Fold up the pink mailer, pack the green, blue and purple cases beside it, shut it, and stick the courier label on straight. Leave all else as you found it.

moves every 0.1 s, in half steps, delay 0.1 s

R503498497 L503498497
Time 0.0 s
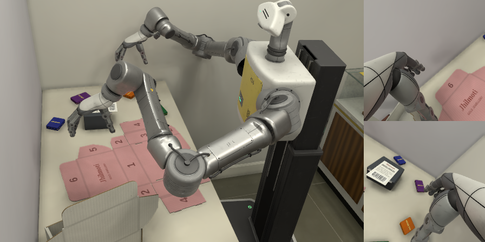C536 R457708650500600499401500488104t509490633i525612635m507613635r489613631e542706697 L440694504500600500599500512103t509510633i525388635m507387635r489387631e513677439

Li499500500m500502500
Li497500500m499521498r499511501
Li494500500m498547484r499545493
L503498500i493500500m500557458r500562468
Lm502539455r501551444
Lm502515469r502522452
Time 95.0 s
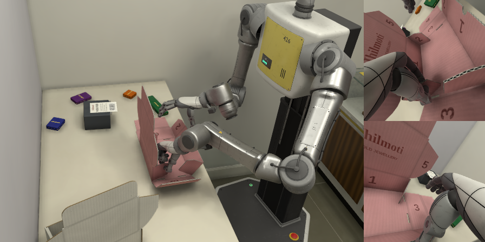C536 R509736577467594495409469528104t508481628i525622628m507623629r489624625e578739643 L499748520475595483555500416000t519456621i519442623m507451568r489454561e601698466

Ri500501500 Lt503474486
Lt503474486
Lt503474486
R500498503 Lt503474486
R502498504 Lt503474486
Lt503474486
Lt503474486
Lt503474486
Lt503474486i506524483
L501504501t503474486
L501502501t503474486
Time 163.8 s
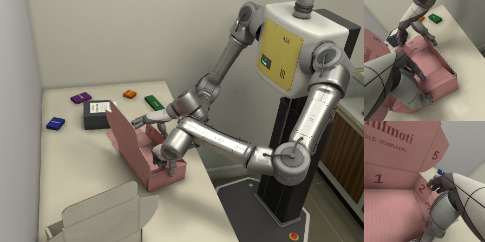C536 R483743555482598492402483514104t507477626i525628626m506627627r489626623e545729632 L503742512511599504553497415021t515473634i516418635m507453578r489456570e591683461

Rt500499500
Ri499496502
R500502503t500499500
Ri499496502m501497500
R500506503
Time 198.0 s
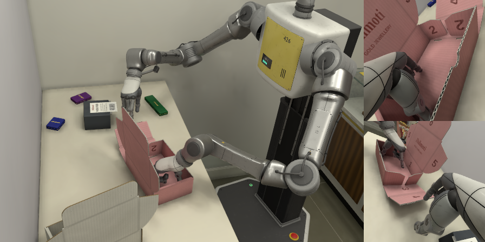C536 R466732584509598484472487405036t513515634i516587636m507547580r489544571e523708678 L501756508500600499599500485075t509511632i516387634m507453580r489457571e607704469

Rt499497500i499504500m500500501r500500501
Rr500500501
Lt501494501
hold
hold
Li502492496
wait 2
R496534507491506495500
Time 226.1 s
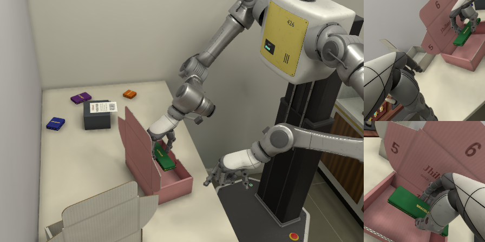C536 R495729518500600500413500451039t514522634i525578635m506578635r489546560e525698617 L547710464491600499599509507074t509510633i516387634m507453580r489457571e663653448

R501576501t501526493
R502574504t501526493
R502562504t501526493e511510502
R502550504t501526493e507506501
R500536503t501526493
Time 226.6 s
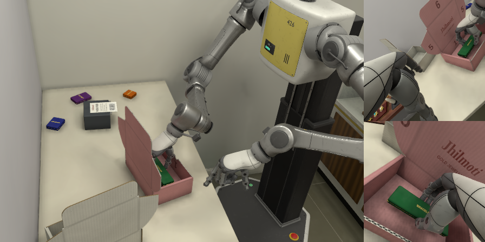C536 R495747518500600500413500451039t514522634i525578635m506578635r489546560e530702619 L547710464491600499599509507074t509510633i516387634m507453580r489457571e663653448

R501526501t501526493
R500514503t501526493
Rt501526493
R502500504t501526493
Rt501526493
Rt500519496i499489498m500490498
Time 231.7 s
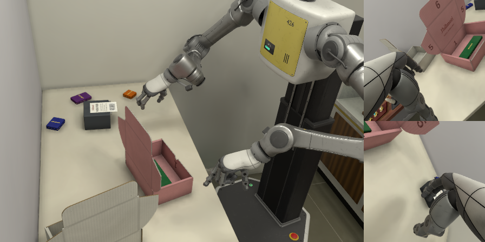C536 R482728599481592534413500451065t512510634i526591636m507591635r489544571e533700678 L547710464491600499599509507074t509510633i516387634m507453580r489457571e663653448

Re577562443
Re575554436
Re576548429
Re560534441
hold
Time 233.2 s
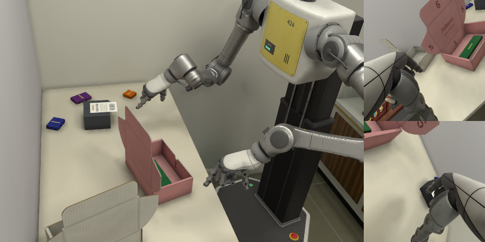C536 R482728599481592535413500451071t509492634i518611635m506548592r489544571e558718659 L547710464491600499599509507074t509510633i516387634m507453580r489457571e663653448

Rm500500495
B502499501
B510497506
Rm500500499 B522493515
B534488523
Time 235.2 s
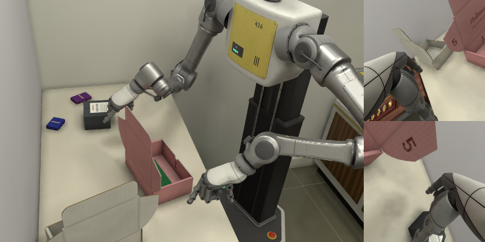C536 R450728572476592532421500439072t509490633i517610635m506547580r489544571e517718642 L535710448492600498597509521074t509510633i516387634m507453580r489457571e652653449

hold
Re512506487
Re533512468
Re546516458
Re547514456
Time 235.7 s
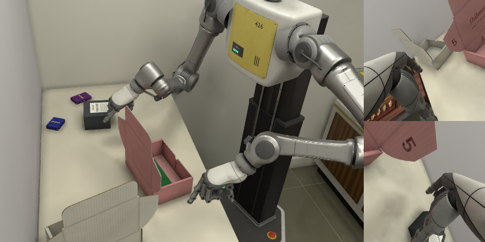C536 R450728572476592531421500439072t509490633i517610635m506547580r489544571e521719639 L535710448492600498597509521074t509510633i516387634m507453580r489457571e652653449

hold
hold
hold
hold
hold
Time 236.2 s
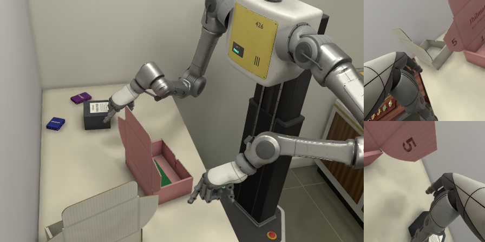C536 R450728572476592532421500439072t509490633i517610635m506547580r489544571e527721634 L535710448492600498597509521074t509510633i516387634m507453580r489457571e652653449

R477498538500498500500e479494535
R451498574e470490564
R440500589500498500500e474486568
R440500589500498500500e477484565
R443498586499496501500e478484564
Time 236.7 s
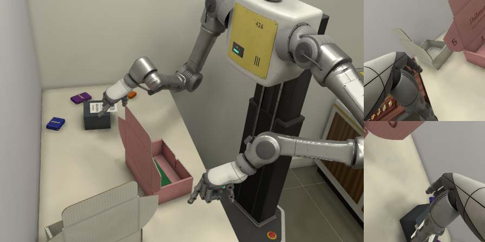C536 R442728584476592532421500438072t509490633i517610635m506547580r489544571e522719645 L535710448492600498597509521074t509510633i516387634m507453580r489457571e652653449

R443498586e483482562
R442498587501498501500
R443498588501498501500
R444500587500496500500
R443502586
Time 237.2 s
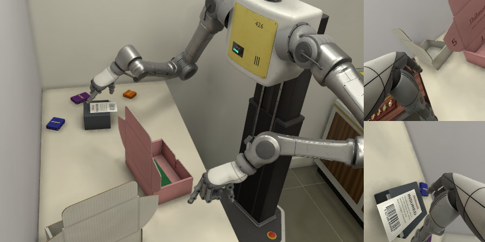C536 R427728605475591531423500436072t509490633i517610635m506547580r489544571e517714662 L535710448492600498597509521074t509510633i516387634m507453580r489457571e652653449

R443506586500498503500
R446512583500496503500
R447520581500494500500
R445528580500494500500
R445536577499494501500
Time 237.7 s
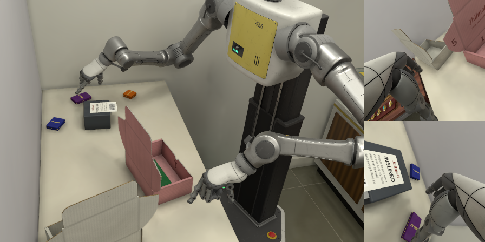C536 R409731630473591530426500433072t509490633i517610635m506547580r489544571e512706676 L535710448492600498597509521074t509510633i516387634m507453580r489457571e652653449

R450536571499494501500
R472522544
R491506516
hold
R504498498
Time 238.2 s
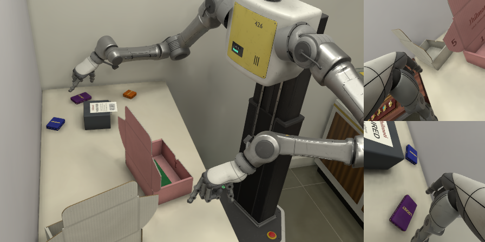C536 R399739644472592529428500430072t509490633i517610635m506547580r489544571e509701682 L535709448492600498597509521074t509510633i516387634m507453580r489457571e652653449

hold
hold
R501500499
hold
R501498499
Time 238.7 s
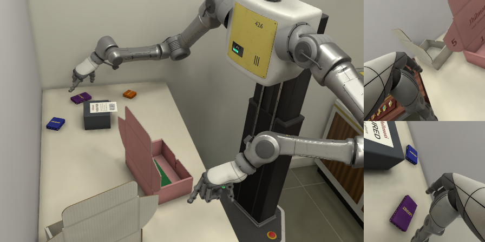C536 R399739644472592529428500430072t509490633i517610635m506547580r489544571e509701682 L535710448492600498597509521074t509510633i516387634m507453580r489457571e652653449

hold
hold
hold
R500524503
R500550506
R500556506501502501500
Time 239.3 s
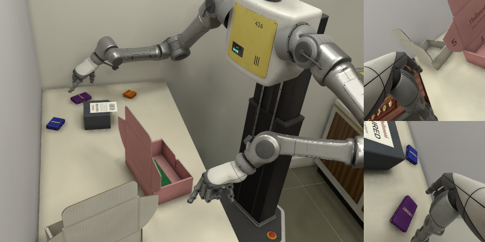C536 R399739643472591529428500430072t509490633i517610635m506547580r489544571e509701681 L535710448492600498597509521074t509510633i516387634m507453580r489457571e652653449

R500548503
R503540500
R501530501
R501516501
hold
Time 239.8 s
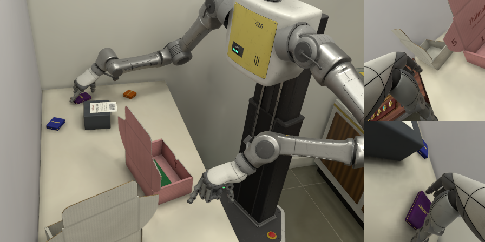C536 R399754644472591530428500431072t509490633i517610635m506547580r489544571e511705677 L535710448492600498597509521074t509510633i516387634m507453580r489457571e652653449

hold
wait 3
R501496501
hold
hold
hold
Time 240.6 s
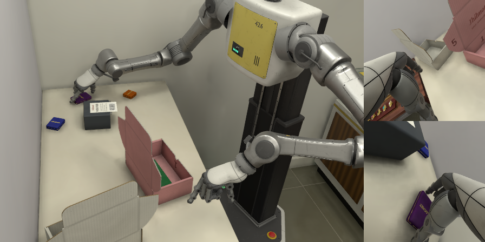C536 R399754644472591530428500431072t509490633i517610635m506547580r489544571e511705677 L535710448492600498597509521074t509510633i516387634m507453580r489457571e652653449

Rt501506501i499497501
Rt501508501i499495501
hold
Rt501504500
Rt500504500i500507498
Rt500504500
Rt500504500
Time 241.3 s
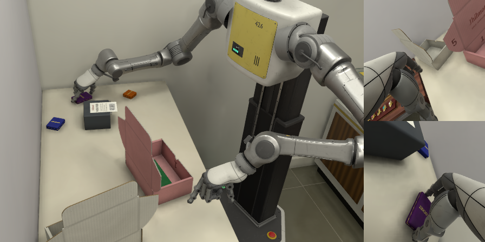C536 R399754644472591530428500431059t510499634i516602637m506547580r489544571e511705677 L535710448492600498597509521074t509510633i516387634m507453580r489457571e652653449

Rt500504500
Rt500504500
Rt500504500
Rt500504500
Rt500504500
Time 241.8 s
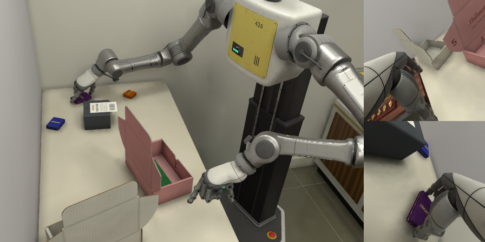C536 R399754644472591530428500431056t511505634i516607636m506547580r489544571e511705677 L535710448492600498597509521074t509510633i516387634m507453580r489457571e652653449

Rt500503500i500499500
Rt500509500i500492502m500500497r500500498
Rt500515500i500485503r500500497
Rt501517499i501486502m500500496r500500497
Rt501518499i501486502m500500497r500500497
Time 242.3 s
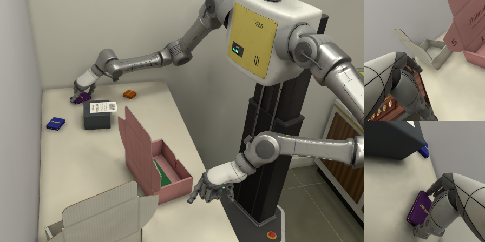C536 R399754644472591530428500431052t511507634i516605636m506547578r489544569e511705677 L535710448492600498597509521074t509510633i516387634m507453580r489457571e652653449

Rt501518499m500500497r500500497
Rt500517499i500485502m500500497r500500497
Rt501517499m500500497r500501497
Rt501517499m501500497r500501497
Rt501517499m501500497r500501497
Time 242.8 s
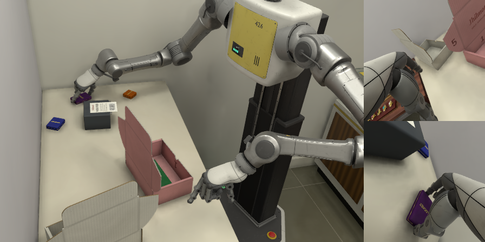C536 R399754644472591530428500431051t512508634i517605636m506547573r489544564e511705677 L535710448492600498597509521074t509510633i516387634m507453580r489457571e652653449

Rt501517499m500500497e492488515
Rt501517499m500501498r500501498e479462545
Rt501517499m500501498e467438564
Rt501517499m500501499r500501499e460428566
Rt501517499m500501499e458424556
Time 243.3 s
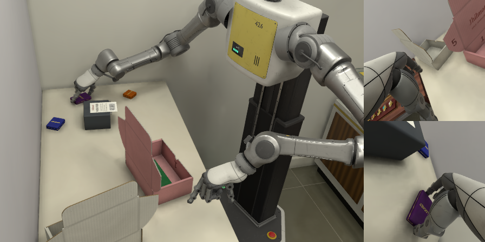C536 R398754644472591530428500431052t512508634i517605636m507548568r489546560e507697685 L535709448492600498597509521074t509510633i516387634m507453580r489457571e652653449

Rt501517499e456424547
R499500501t501517499
Rt501517499
Rt501517499i500486502
Rt501517499
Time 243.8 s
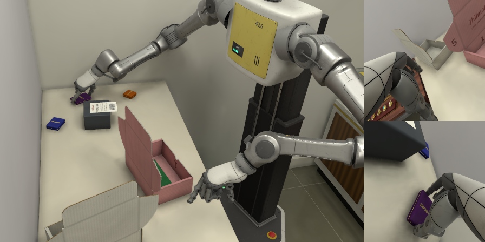C536 R399754643472591530428500431052t512508634i516604636m507549568r489546560e504691690 L535710448492600498597509521074t509510633i516387634m507453580r489457571e652653449

Rt501517499
Rt501517499
Rt501517499e509520484
Rt501517499e522544463
Rt501517499e527554452
R503500500t501517499e525554445
Rt501517499e524554436
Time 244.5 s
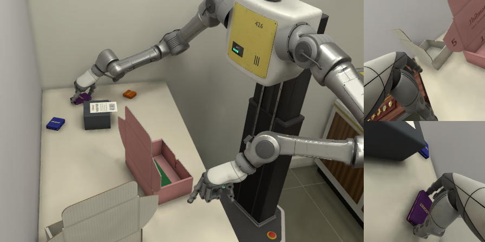C536 R399754643472591529428500431052t512508634i516605636m507549568r489546560e508698684 L535710448492600498597509521074t509510633i516387634m507453580r489457571e652653449

Rt501517499e520546438
Rt501517499
Rt501517499
Rt501517499
Rt501517499
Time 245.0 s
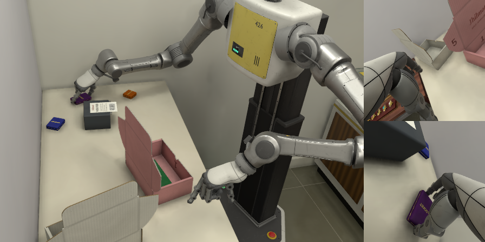C536 R399754643472591530428500431052t512508634i516605636m507549568r489546560e512707674 L535710448492600498597509521074t509510633i516387634m507453580r489457571e652653449

Rt501517499
R501496501t501517499
R501486501t501517499
R501470501t501517499
R501456501t501517499
R500456500t501517499
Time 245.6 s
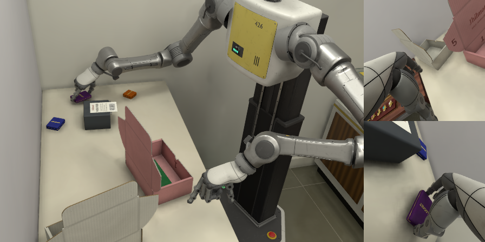C536 R399750643472591530428500431052t512508634i516605636m507549568r489546560e512706675 L535710448492600498597509521074t509510633i516387634m507453580r489457571e652653449

R500474500t501517499
Rt501517499
Rt501517499
Rt501517499
R504486498t501517499e500504494
R510456495500502500500t501517499
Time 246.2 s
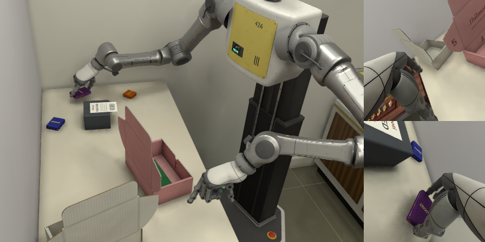C536 R399746643472591530428500431052t512508634i516605636m507549568r489546560e511705677 L535710448492600498597509521074t509510633i516387634m507453580r489457571e652653449

R520434486500504500500t501517499
R539432468500504500500t501517499
R557444451500506500500t501517499
R566460441500508500500t501517499
R567476434500508500500t501517499
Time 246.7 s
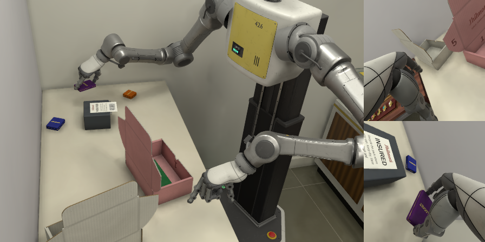C536 R407731636472591530426500433052t512508634i516605636m507549568r489546560e513706676 L535709448492600498597509521074t509510633i516387634m507453580r489457571e652653449

R568488429t501517499
R568496426500504497500t501517499
R568500426500506497500t501517499
R568498426500506500500t501517499
R569498425500504500500t501517499
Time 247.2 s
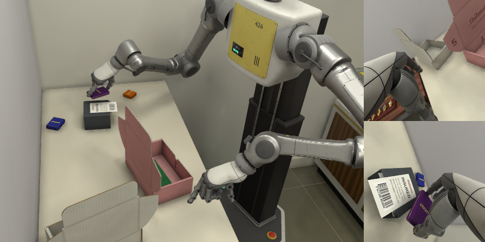C536 R427728615474591532422500438052t512508634i516605636m507549568r489546560e521714666 L535710448492600498597509521074t509510633i516387634m507453580r489457571e652653449

R569498425499504499500t501517499
R568498426499506499500t501517499
R566500428t501517499
R566498428501504499500t501517499
R556498440501504499500t501517499
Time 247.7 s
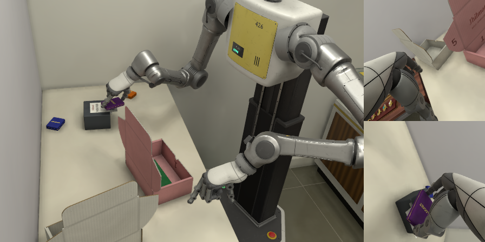C536 R446728595475591533419499441052t512508634i516605636m507549568r489546560e529720651 L535710448492600498597509521074t509510633i516387634m507453580r489457571e652653449

R531498468500502500500t501517499
Rt501517499
Rt501517499
Rt501517499
Rt501517499
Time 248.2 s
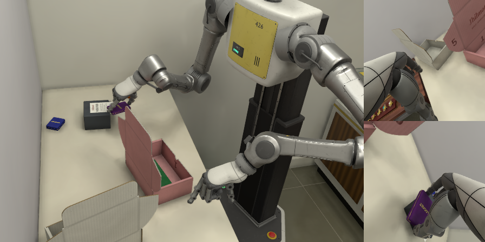C536 R451727589476591533418500443052t512508634i516605636m507549568r489546560e532722644 L535710448492600498597509521074t509510633i516387634m507453580r489457571e652653449

R503498500t501517499
R528500474500502500500t501517499e493500493
R557500441500506500500t501517499e490500484
R572500425499508499500t501517499e477498477
R575500422499508499500t501517499e473498468
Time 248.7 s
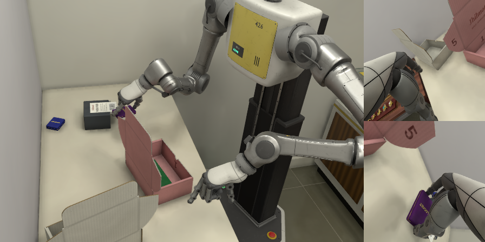C536 R460727580477591534417499445052t512508634i516605636m507549568r489546560e532722643 L535710448492600498597509521074t509510633i516387634m507453580r489457571e652653449

R569500419500506500500t501517499e489502443
R561500413500506500500t501517499e509502420
R554500406t501517499e513498410
R548500404500502497500t501517499e511494409
R544500402499502499500t501517499e507490410
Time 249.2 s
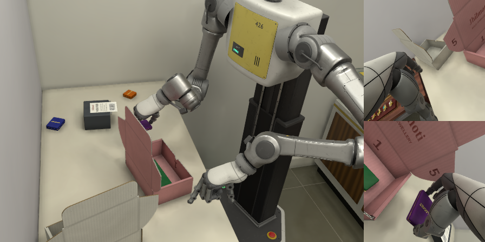C536 R477728555479591536414499449052t512508634i516605636m507549568r489546560e531722626 L535710448492600498597509521074t509510633i516387634m507453580r489457571e652653449

R542498401499502499500t501517499e484484419
R542498398499502499500t501517499e456474423
R541500403499502499500t501517499e445468427
R526500437t501517499e462476450
Rt501517499e485490481
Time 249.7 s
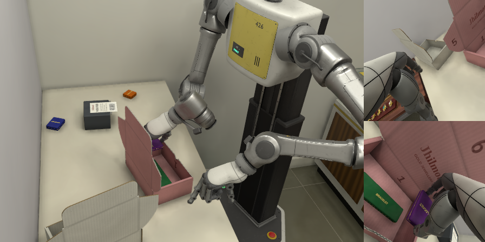C536 R488728528480591537413500451052t512508634i516605636m507549568r489546560e525716604 L535710448492600498597509521074t509510633i516387634m507453580r489457571e652653449

R501498501t501517499
R500498506497500500500t501517499
Rt501517499
R501500501t501517499
R503524500t501517499i500487502e491500508
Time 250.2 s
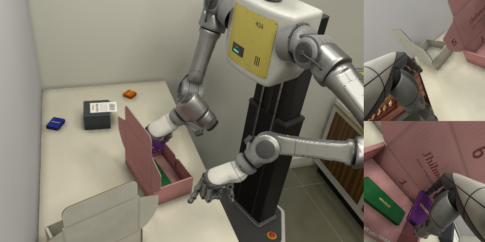C536 R489728527480591536412499452052t512508634i516605636m507549568r489546560e523715602 L535710448492600498597509521074t509510633i516387634m507453580r489457571e652653449

R506552502t501517499e495504517
R507566504t501517499e506508521
R507564504t501517499e500506518
R506550502t501517499e494502513
R501534501t501517499
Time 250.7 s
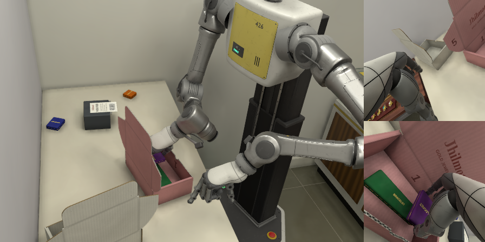C536 R490743527480591536412500452052t512509634i516605636m507549568r489546560e523717606 L535710448492600498597509521074t509510633i516387634m507453580r489457571e652653449

R500526503499500499500t501517499
R500522503t501516499
R500514503t501516499
Rt501517499
Rt501517499
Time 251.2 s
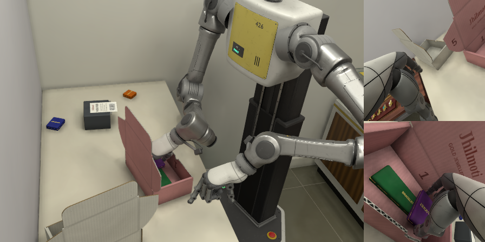C536 R491749527480591536412500452052t512509634i516605636m507549568r489546560e523717608 L535710448492600498597509521074t509510633i516387634m507453580r489457571e652653449

Rt501516499
Rt501514499i500488502
Rt500506500i500495501
Rt500499500i500501500
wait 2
Rt500499500i500499500
Rt499498500i500501500
Rt499493500i500504499m500499503r500499502
Rt498490500i500506498m500498507r500499506
